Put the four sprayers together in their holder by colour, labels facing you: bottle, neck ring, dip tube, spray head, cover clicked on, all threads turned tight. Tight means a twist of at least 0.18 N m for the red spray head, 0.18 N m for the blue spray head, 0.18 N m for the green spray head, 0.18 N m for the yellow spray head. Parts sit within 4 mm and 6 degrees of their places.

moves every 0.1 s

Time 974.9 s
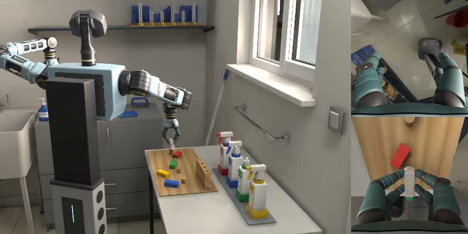C516 R492683766502600492402500481015t519485629i519516631m481516631r481485630e506607699 L326599770500600500595500470112t519566631i519434631m481434631r481566631e285555707

R513436480500492501500
R521436468500487501500
R528444456499482502500
R534452448499479502500
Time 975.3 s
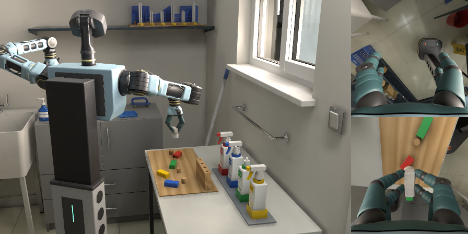C516 R499662756502600492406499466015t519485629i519516631m481516631r481485630e518598689 L327599770500600500595500470112t519566631i519434631m481434631r481566631e285555707

R538462442499476503500
R540469439500475503500
R541474437500474503500
R541477436500473502500
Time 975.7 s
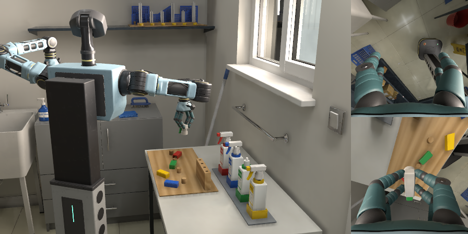C516 R512651736501600494419497441015t519485629i519516631m481516631r481485630e527590667 L327599770500600500595500470112t519566631i519434631m481434631r481566631e285555707

R542478436500473502500
R541478436499473502500
R542478436499473502500
R541478436500473502500
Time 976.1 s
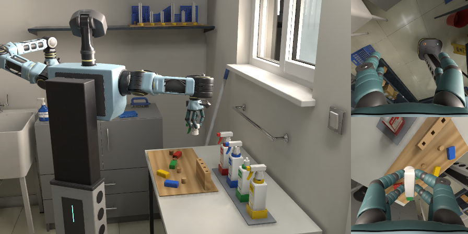C516 R526644714501600495442496419015t519485629i519516631m481516631r481485630e528580644 L327599770500600500595500470112t519566631i519434631m481434631r481566631e285555707

R542478435500473502500
R542478436500473502500t500525486i500459470e477475443
R541478436500473502500e474480449
R541479437501473501500e472484454
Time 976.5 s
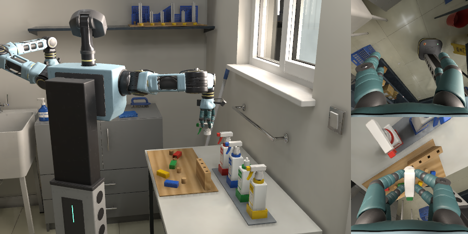C516 R540637693500600496470496405015t519485629i519516630m481516631r481485630e520571624 L327599770500600500595500470112t519566631i519434631m481434631r481566631e285555707

R541481436501473501500e472487460
R542483436501473501500
R541487435500472501500
R542490435500472501500
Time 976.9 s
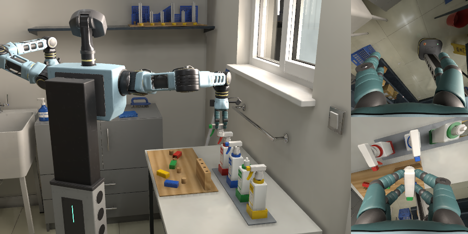C516 R554632671500600497502497400015t519485629i519516630m481516631r481485630e511567612 L327599770500600500595500470112t519566631i519434631m481434631r481566631e285555707

R542497435500472501500
R543503435501472500500e488504487
R541512437501473500500
R539517440501474500500
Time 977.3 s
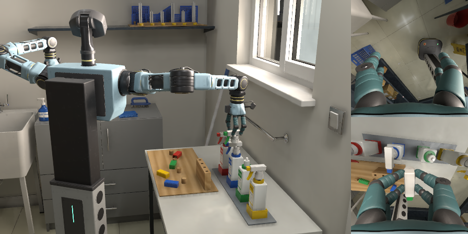C516 R568633649499600499533499406015t519485629i519516630m481516631r481485630e506567607 L327599770500600500595500470112t519566631i519434631m481434631r481566631e285555707

R532519449500478500500
R526517460500483499500
R518513473499488499500
R512510482499492499500
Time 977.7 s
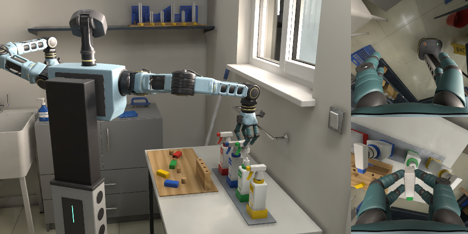C516 R576639636499600499551500414015t519485629i519516630m481516631r481485630e507569607 L327599770500600500595500470112t519566631i519434631m481434631r481566631e285555707

R506507491
R502506496
R500505499
R499504500
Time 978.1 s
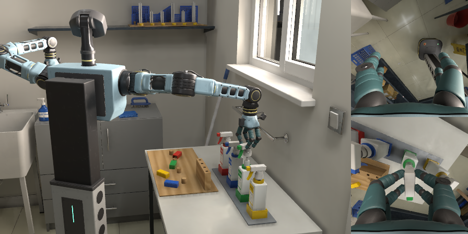C516 R577641634500600498553499415015t519485629i519516630m481516631r481485630e508570608 L327599770500600500595500470112t519566631i519434631m481434631r481566631e285555707

R499503500
hold
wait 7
R498500500
Rt500525487i500459469m500458469r500540473
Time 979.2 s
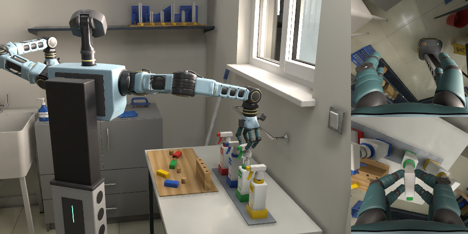C516 R577642634500600498553499415015t519485629i519516630m481516631r481485630e508570608 L327599770500600500595500470112t519566631i519434631m481434631r481566631e285555707

hold
R499499500
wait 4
R500501500500499501500
R500503500
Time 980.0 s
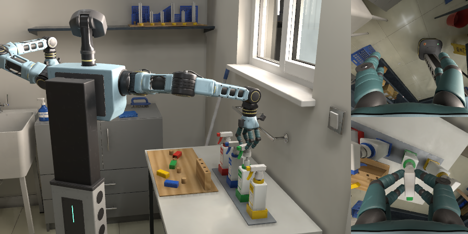C516 R577642634499600498553499415015t519485629i519516630m481516631r481485630e508570608 L327599770500600500595500470112t519566631i519434631m481434631r481566631e285555707

R500505500
R500506500
R499506499
R499506499
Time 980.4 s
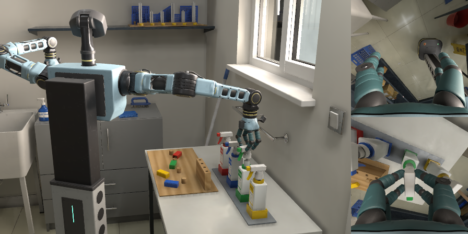C516 R577644634499600498554499416015t519485629i519516630m481516631r481485630e508571609 L327599770500600500595500470112t519566631i519434631m481434631r481566631e285555707

R499505500
R499505500
R499505500
R499506500
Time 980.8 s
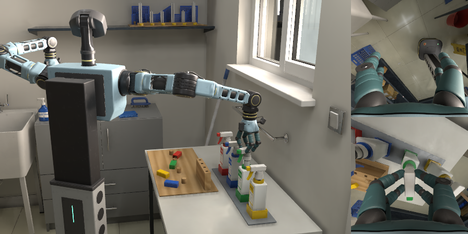C516 R577646634499600498554499416015t519485629i519516630m481516631r481485630e509571609 L327599770500600500595500470112t519566631i519434631m481434631r481566631e285555707

R500505500
hold
hold
R499500500
hold
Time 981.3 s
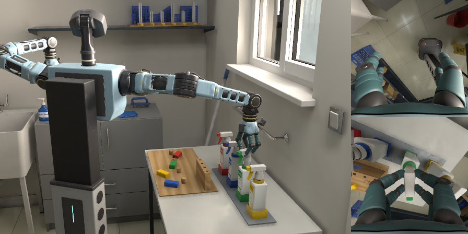C516 R577647634499600498554499416015t519485629i519516630m481516631r481485630e509571609 L327599770500600500595500470112t519566631i519434631m481434631r481566631e285555707

hold
R499500499
R499502499
R499504499
R499505500e501505500
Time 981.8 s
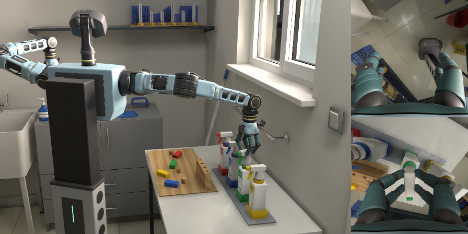C516 R577648634499600498554499416015t519485629i519516630m481516631r481485630e509571609 L327599770500600500595500470112t519566631i519434631m481434631r481566631e285555707

R499505500
R499505500
R499505500
R499499500
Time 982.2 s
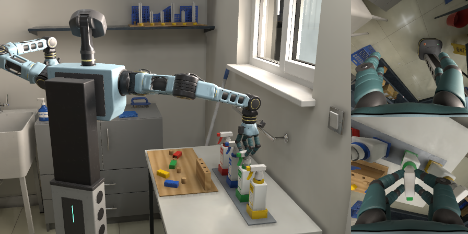C516 R577650634499600498554499416015t519485629i519516630m481516630r481485630e509573609 L327599770500600500595500470112t519566631i519434631m481434631r481566631e285555707

hold
hold
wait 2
Rt500524488
R499499500500502500500
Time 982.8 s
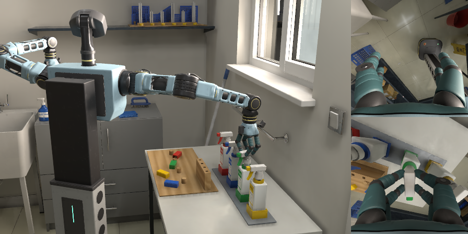C516 R577649634499600498554499416015t519485629i519516630m481516630r481485630e509572609 L327599770500600500595500470112t519566631i519434631m481434631r481566631e285555707

R499500500500512500500
R499500499500526500500
R499500499500545500500
R500500499500560500500e502498502
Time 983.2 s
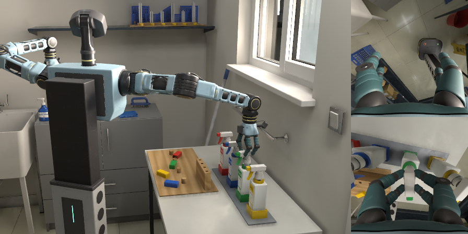C516 R577649634498600499531499405015t519485630i519516630m481516630r481485630e509572609 L327599770500600500595500470112t519566631i519434631m481434631r481566631e285555707

R500500499500570500500
R500500500500574500500
R499500499499575500500e500495501
R499500499499575500500
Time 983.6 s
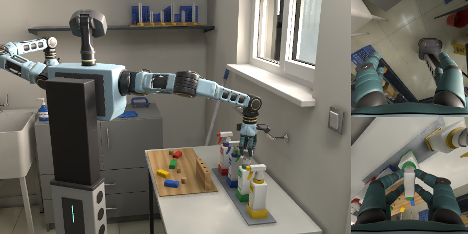C516 R577650634498600500450499413015t519485630i519516630m481516630r481485630e510570610 L327599770500600500595500470112t519566631i519434631m481434631r481566631e285555707

R499500499499574500500e499497500
R499500499500574500500
R499500499500574500500
R499500499500575500500e500494501
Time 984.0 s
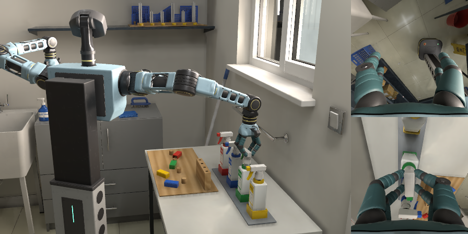C516 R577650634499600501402499482015t518485630i519516630m481516630r481485630e510568610 L327599770500600500595500470112t519566631i519434631m481434631r481566631e285555707

R499500500500575500500
R499500500500575500500
R499500500500574501500e501493503
R499500500500572501500
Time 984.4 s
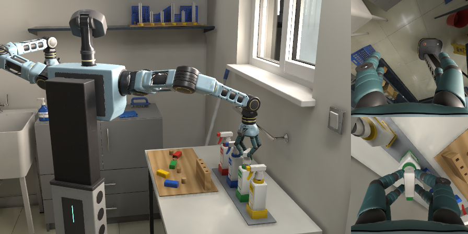C516 R577650634501600501423500564015t518485630i519516630m481516630r481485630e510566611 L327599770500600500595500470112t519566631i519434631m481434631r481566631e285555707

R499500500500562501500
R499500500500549500500t500519492i500466479m500466479r500532482
R499500499500531500500t500507498i500487495m500487495r500512496
R499500499500516500500t500499500i500501500m500501500r500499500
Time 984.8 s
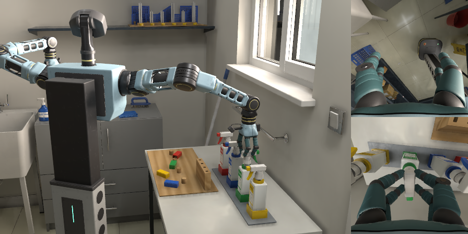C516 R577650634501600501475500597016t518484630i519516630m481516631r481484630e510563612 L327599770500600500595500470112t519566631i519434631m481434631r481566631e285555707

Rt500497500i500503500m500503500r500497500
Rt500495500i500505500m500504500r500495500
hold
Rt500498500
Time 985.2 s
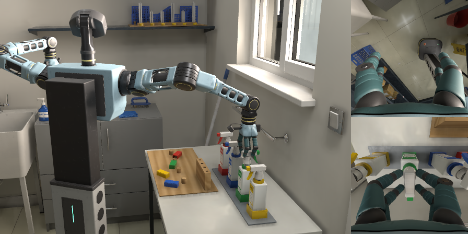C516 R577650634501600501480499598025t518479630i519520631m481520631r481480631e510563612 L327599770500600500595500470112t519566631i519434631m481434631r481566631e285555707

Rt500499500i500502500m500503500r500498500
R499499500t500498500i500502500m500503500r500498500
R499495500500498500500t500498501r500498500
R499488500500494500500t500498501i500502500m500502500
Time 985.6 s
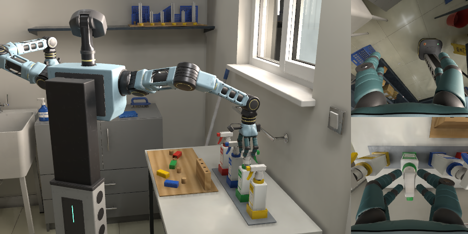C516 R577649634501600501479499598030t518477631i519523631m481523631r481477631e510563612 L327599770500600500595500470112t519566631i519434631m481434631r481566631e285555707

R499483499500486500500e494499494
R499482500500474500500t500499500r500499500
R499485500500460500500
R500491500499446499500
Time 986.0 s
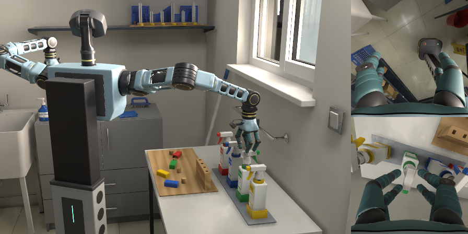C516 R577644634501600501449500586032t518476631i519524631m481524631r481476631e508563610 L327599770500600500595500470112t519566631i519434631m481434631r481566631e285555707

R500496500499436499500e498506496
R499499500499430499500e499508496
R499499500499429500500
R499499500499428500500
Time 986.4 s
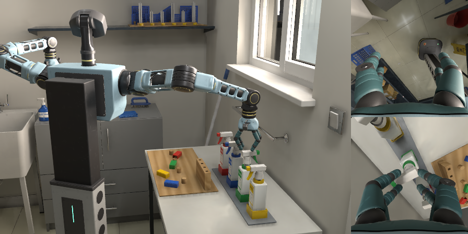C516 R577643634501600500403501523032t518476631i519524631m481524631r481476631e508565609 L327599770500600500595500470112t519566631i519434631m481434631r481566631e285555707

R499499500499429500500e499508497
R499500500500428500500
R500500499500429500500
R500499499500428500500e499506498
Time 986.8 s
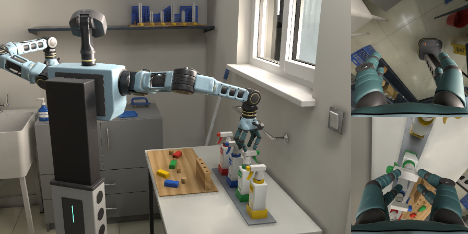C516 R577643634500600500418500443032t518476631i519524631m481524631r481476631e508567608 L327599770500600500595500470112t519566631i519434631m481434631r481566631e285555707

R500499500500429499500
R499499500500428499500
R499502500500434500500e499507498
R499507500500443500500
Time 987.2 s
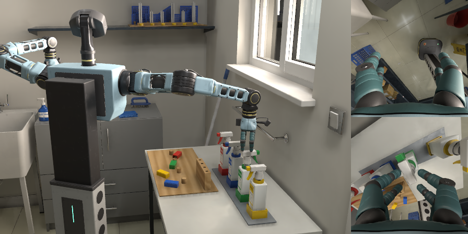C516 R577644634500600500485500401032t518476631i519524631m481524631r481476631e508569608 L327599770500600500595500470112t519566631i519434631m481434631r481566631e285555707

R500512500500457500500t500505500i500496500m500495500r500504500
R500516500500471500500
R500515499500483500500i500496500
Rt500504500i500496500m500495500r500504500
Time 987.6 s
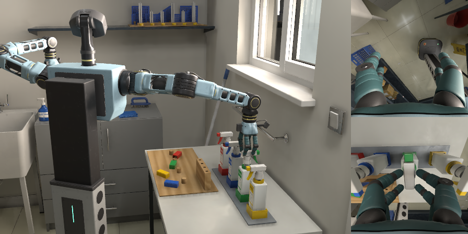C516 R577649634500600500519500402024t518481631i519520631m481520631r481480631e509571608 L327599770500600500595500470112t519566631i519434631m481434631r481566631e285555707

R499504500500504500500t500504500i500496500r500504500
R499502500500518500500t500501500i500500501m500499500r500500501
R499502500500534500500t500509496i500486495m500485494r500514495e499499500
R499502499500550500500t500518491i500473486m500472485r500527486
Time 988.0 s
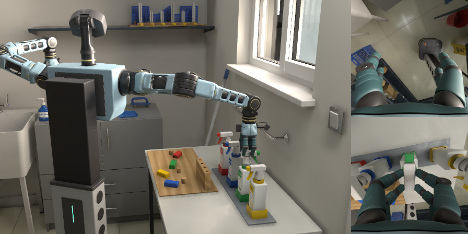C516 R577650634500600500496500400017t518484630i519517631m481517630r481483630e509571609 L327599770500600500595500470112t519566631i519434631m481434631r481566631e285555707

R499501500499560500500t500520490i500469483m500468482r500531483
R499500500499564500500t500518492i500472486m500471485r500527486e500496501
R499500500499565500500t500518492i500472485m500470484r500528485
R499500499500566500500i500471484
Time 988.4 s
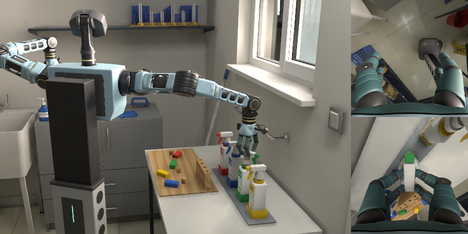C516 R577650634500600500430500429016t518484629i519516630m481516630r481484630e509570609 L327599770500600500595500470112t519566631i519434631m481434631r481566631e285555707

R499500499500566500500e501495502
R500500499500566500500
R500500500500566500500
R500500500500566500500e500495502
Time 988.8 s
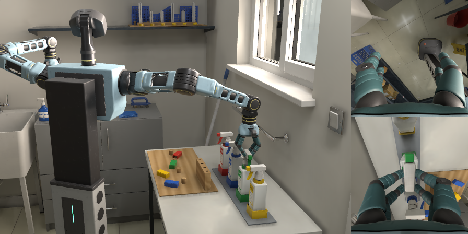C516 R577650634500600500400500498016t518484629i519516630m481516630r481484630e510568610 L327599770500600500595500470112t519566631i519434631m481434631r481566631e285555707

R499500500499566500500
R499500499499566500500
R499500499500566500500e502495503
R499500499500566500500
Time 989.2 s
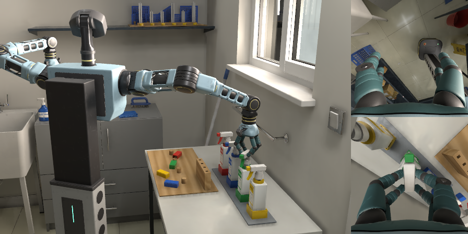C516 R577650634500600500427500569016t518484629i519516630m481516630r481484630e510566611 L327599770500600500595500470112t519566631i519434631m481434631r481566631e285555707

R499500500500561500500
R499500499500553501500
R499499500500538501500t500510497i500485494m500484494r500515494e501498502
R500499500500522500500t500500499i500499500m500500501r500499500
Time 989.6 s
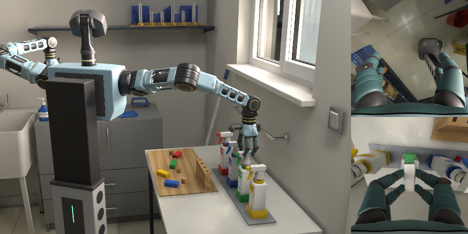C516 R577650634500600500477500597016t518484630i519516630m481516630r481484630e510564612 L327599770500600500595500470112t519566631i519434631m481434631r481566631e285555707

Rt500498500i500502500m500502500r500498500
R499500499500503500500t500496500i500504500m500504500r500496500
Rr500497500
hold
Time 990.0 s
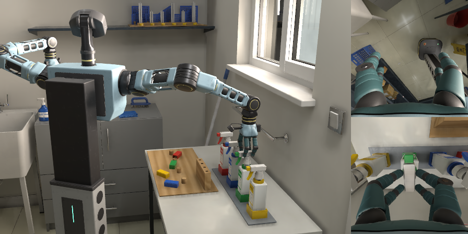C516 R577650634500600500482500598024t518480630i519520630m481520631r481480630e510564612 L327599770500600500595500470112t519566631i519434631m481434631r481566631e285555707

Rt500498500i500503500m500503500r500497500
Rt500498500m500503500
R499498500500499500500t500497501i500503501r500497501
R499492500500496500500
R499485500500490500500t500498501
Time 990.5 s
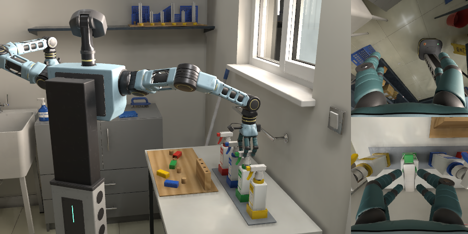C516 R577650634500600500481500598030t518477631i519523631m481523631r481477631e510564612 L327599770500600500595500470112t519566631i519434631m481434631r481566631e285555707

R499482499500480500500i500501500m500501500
R500482499500468500500
R499488500500452500500
R500494500500440500500e497507495
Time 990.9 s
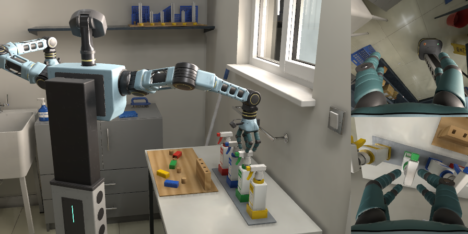C516 R577644634500600500450500587032t518476631i519524631m481524631r481476631e509563611 L327599770500600500595500470112t519566631i519434631m481434631r481566631e285555707

R499498500500432500500e498509495
R500500500500430500500
R499500499500429500500
R499500499500429500500e499507497
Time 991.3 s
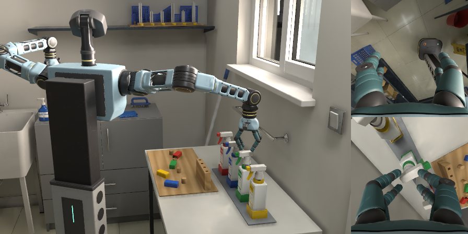C516 R577644634500600500403500524032t518476631i519524631m481524631r481476631e508565610 L327599770500600500595500470112t519566631i519434631m481434631r481566631e285555707

R499499500500428500500
R499499500500428500500
R499499500500428500500e499507497
R500500500501429500500
